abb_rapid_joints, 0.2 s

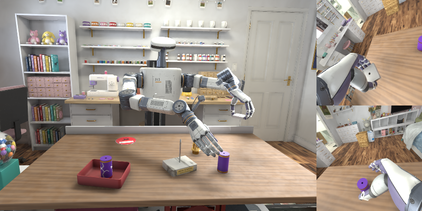R joints 76 12 -80 60 -139 40 -77, 786 44 118, 28 68 -68, 92 -38 0, 88, tips 15 -5 124, 21 99 126, 4 98 125, -13 99 122, -28 98 106. L joints 83 47 -71 99 51 -97 74, 623 270 189, -1 0 -100, -86 -51 0, 51, tips 16 -13 124, 21 -79 125, 4 -79 126, -12 -79 122, -28 -74 109. Torso joints 606. Base. Camera 1452 -385 439, -95 25 -21, 25 97 2
T_ROB_R: MoveAbsJ [76.2,12.2,-80.1,60.1,-139.3,39.6,-77.2], vmax, fine, tool0;
T_ROB_R: g_MoveTo 88.4;
T_ROB_R: Set_thumb [15.2,-4.9,124.5];
T_ROB_R: Set_index [21.4,98.6,125.7];
T_ROB_R: Set_middle [3.9,98.3,125.3];
T_ROB_R: Set_ring [-13.0,99.1,122.1];
T_ROB_R: Set_little [-27.7,98.3,105.5];
T_ROB_L: MoveAbsJ [83.3,46.5,-70.9,98.9,50.9,-97.1,74.4], vmax, fine, tool0;
T_ROB_L: g_MoveTo 50.8;
T_ROB_L: Set_thumb [15.7,-13.3,124.3];
T_ROB_L: Set_index [21.4,-78.9,125.5];
T_ROB_L: Set_middle [4.0,-79.2,125.6];
T_ROB_L: Set_ring [-12.0,-79.4,121.6];
T_ROB_L: Set_little [-27.8,-74.5,109.2];
Set_torso [606.0];
Set_base [0.0,0.0,0.0];

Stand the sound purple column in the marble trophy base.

T_ROB_R: MoveAbsJ [75.9,10.7,-80.3,58.7,-140.1,39.0,-76.8], vmax, fine, tool0;
T_ROB_R: g_MoveTo 87.8;
T_ROB_R: Set_middle [3.9,98.5,125.3];
T_ROB_R: Set_ring [-13.0,99.3,122.0];
T_ROB_R: Set_little [-27.6,98.5,105.6];
T_ROB_L: MoveAbsJ [83.4,46.5,-70.9,98.9,50.9,-97.1,74.5], vmax, fine, tool0;
T_ROB_L: g_MoveTo 35.8;
T_ROB_L: Set_thumb [16.0,-34.4,121.3];
T_ROB_L: Set_index [21.7,-67.8,124.4];
T_ROB_L: Set_middle [3.7,-72.2,124.0];
T_ROB_L: Set_ring [-11.9,-77.3,121.4];
T_ROB_L: Set_little [-27.7,-74.9,109.2];
